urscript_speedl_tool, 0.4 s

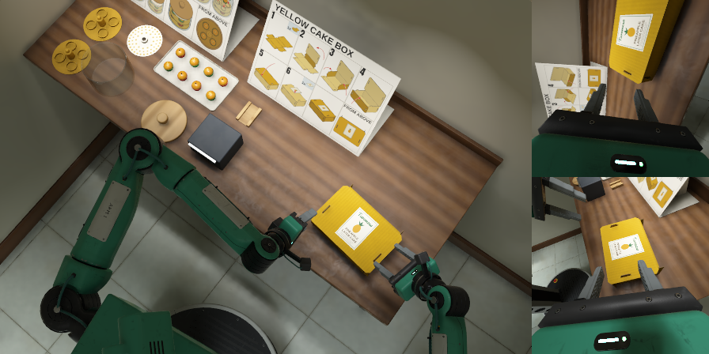R 235 1487 274, -50 63 60, 77 1 63, 60. L 31 1499 374, 54 65 54, -46 76 -46, 50. Base. Camera 1670, -5 95 31, 100 5 0

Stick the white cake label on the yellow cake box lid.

halt
